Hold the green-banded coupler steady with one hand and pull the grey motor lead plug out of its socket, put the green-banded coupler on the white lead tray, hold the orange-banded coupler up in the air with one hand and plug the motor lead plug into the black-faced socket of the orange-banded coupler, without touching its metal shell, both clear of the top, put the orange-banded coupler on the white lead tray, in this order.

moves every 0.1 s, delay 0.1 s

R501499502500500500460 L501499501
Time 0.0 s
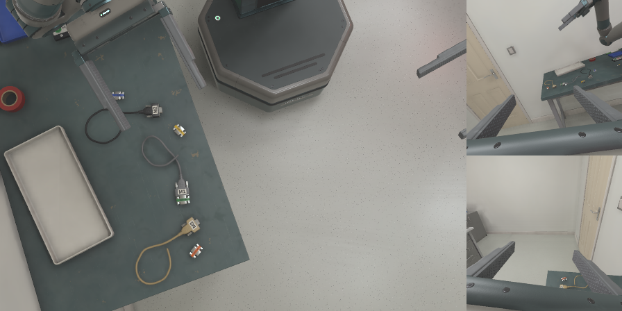C581 R473684298547531418412521457128e400735365 L595715308414523455459521589128e683750400

R500509498502500501460
R500525491505501503460
R500543483509503505500 L500499502
R499556478513504507500
R499565476515505509500
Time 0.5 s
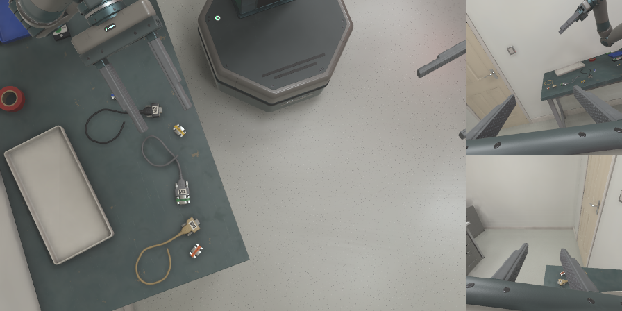C581 R473693294545538419411521460070e400738366 L595715308414523455459521589128e683750399

R498569475516505509500
R498570475517505510500
R498571475517505510500
R498571475517505510500e493479495
R498571475517505510500e494474490
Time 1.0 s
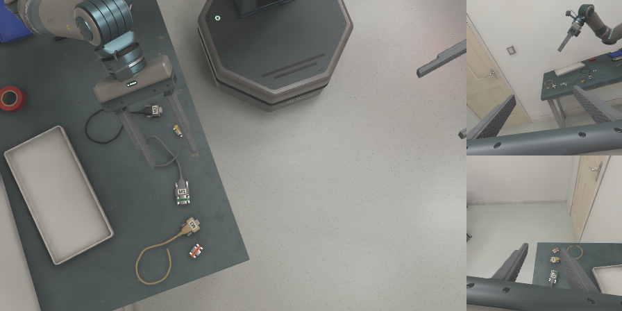C581 R473722283533561428406517471070e398736369 L595714308414523455459521589128e683749399

R498568476516505510500e495469485
R497565478515505510500e497465480
R496563479515505509500e502473476
R495562480515506509500e511493471
R495561481515506509500e521515468
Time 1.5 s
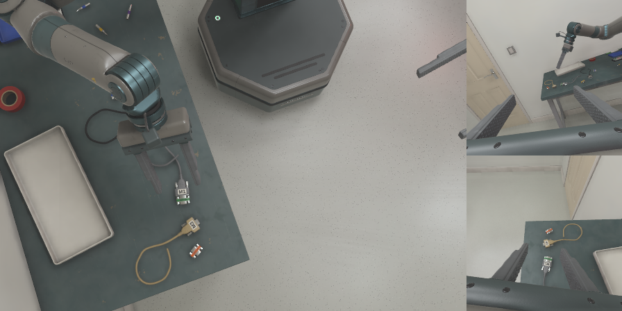C581 R472750273519580443402509481070e397725363 L595715308414523455459521589128e683750400

R497560483514505509500e529531468
R498556485512504508500e530535472
R499549491510503506500
R500539496506502505500
R500524500503502503500
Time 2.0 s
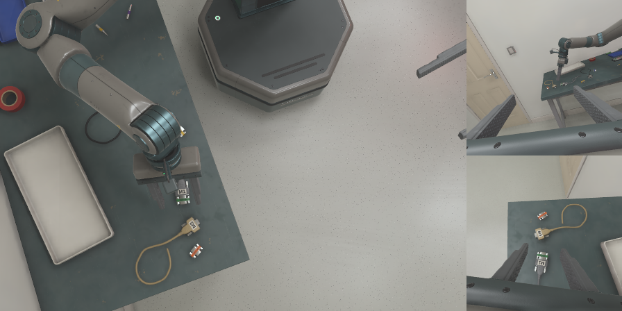C581 R471774266507590458401502488070e406734352 L595715307414523455459521589128e683750399

hold
R500503501
R500500501500500500500
hold
R500499501500500500476
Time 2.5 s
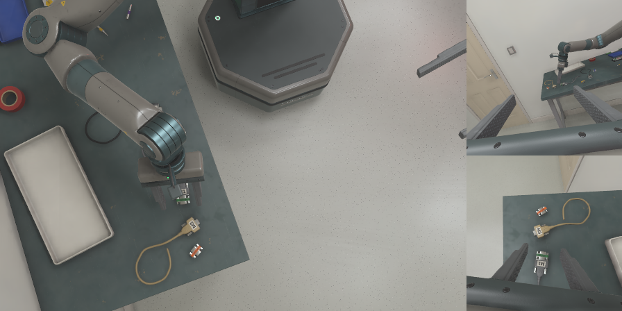C581 R471779266504591459401500489070e408737351 L595714308414523455459521589128e683750399

R501505501
R501514501
R501521502
R501521502
R501517501
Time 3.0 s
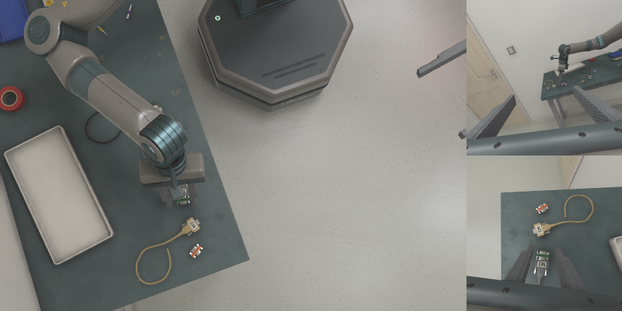C581 R471784266504591460401500489046e409738352 L595715308414523455459521589128e683750399

R501514501
R501509501
hold
hold
R500499501500499500460
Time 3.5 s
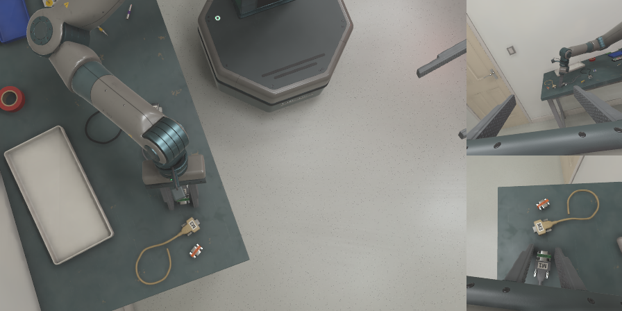C581 R471789266504591459401500489046e409740353 L595714308414523455459521589128e683750399

R500499501500499500460
R500498501500500500460
R500498501500500500490
R500498501500500500490
R500499501500500500490
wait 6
R501498502
R501497503
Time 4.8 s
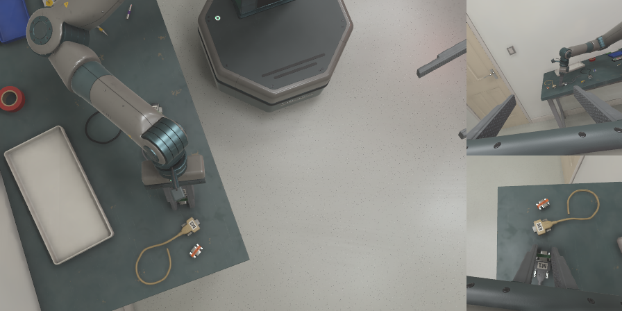C581 R471789266505591460401500489030e409740353 L595715308414523455459521589128e683750399

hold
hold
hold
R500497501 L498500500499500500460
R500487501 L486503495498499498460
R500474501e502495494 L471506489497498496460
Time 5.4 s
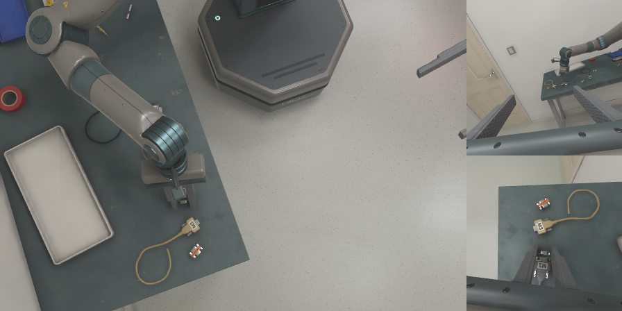C581 R471788266505591460401500489030e409740353 L595714308414523455459521589123e683750399

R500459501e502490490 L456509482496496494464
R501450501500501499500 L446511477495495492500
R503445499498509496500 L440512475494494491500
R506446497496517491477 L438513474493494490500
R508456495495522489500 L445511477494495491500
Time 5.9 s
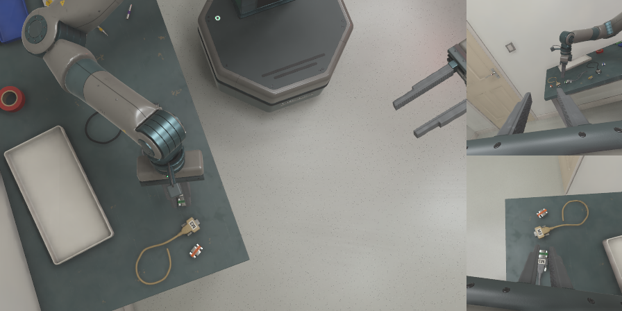C581 R471773266505591459400501491020e409735350 L577719300418527449457530585056e675750388

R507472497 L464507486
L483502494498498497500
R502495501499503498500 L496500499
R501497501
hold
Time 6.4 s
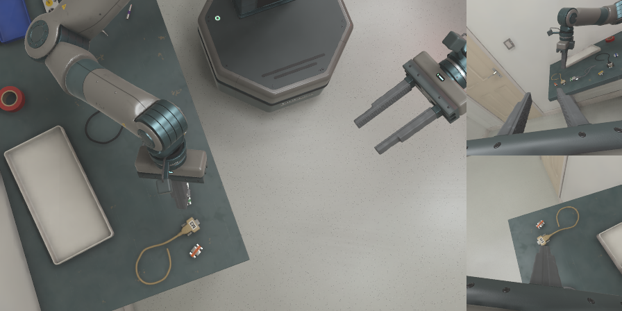C581 R473762265505589454401511510000e411735347 L563722293423531444456538582056e665750378

hold
R500501501500499501540
R497510503501495503540
R495521505502490506540
R494531506503486508530
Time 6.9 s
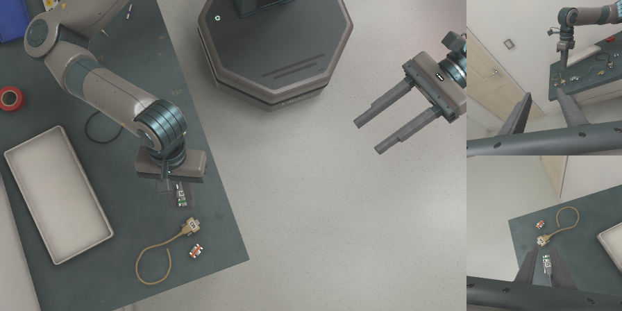C581 R473763265505589454401511509040e410735347 L563722293423531444456538582056e665751378

R495535505503484508500
R497534504503487507500
R498529503502491505500
R500519502
R500509501501497501500
